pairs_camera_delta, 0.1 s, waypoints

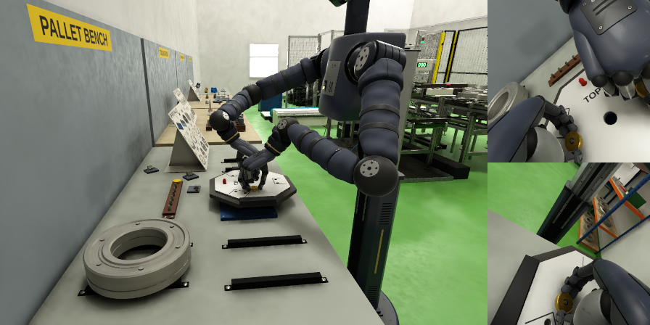R 19 35 1091, 0 94 33, 99 4 -12, 23, tips 15 27 124, 23 66 125, 6 66 124, -10 40 59, -21 40 54. L 33 79 960, 0 95 33, 100 -2 7, 23, tips 15 -26 124, 24 -64 125, 6 -64 125, -10 -40 64, -21 -39 58. Base. Camera 463, 0 -95 -32

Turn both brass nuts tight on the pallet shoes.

R: position x=+1 y=+0 z=+0 rotation rx=-0.1 ry=+23.4 rz=+8.3 grip=-14 thumb thumb_x=+1 thumb_y=+13 thumb_z=-3 index index_x=-1 index_y=-6 index_z=-2 middle middle_x=+0 middle_y=-5 middle_z=-2 ring ring_x=+0 ring_y=+1 ring_z=-2 little little_x=+0 little_y=+1 little_z=-2 | L: position x=+0 y=+0 z=+0 rotation rx=+0.0 ry=+24.4 rz=+8.0 grip=-15 thumb thumb_x=+1 thumb_y=-15 thumb_z=-4 index index_x=-1 index_y=+8 index_z=-3 middle middle_x=+0 middle_y=+7 middle_z=-3 ring ring_x=+0 ring_y=+0 ring_z=-3 little little_x=+1 little_y=-1 little_z=-3 | base forward=+0 left=+0 turn_left=+0.0
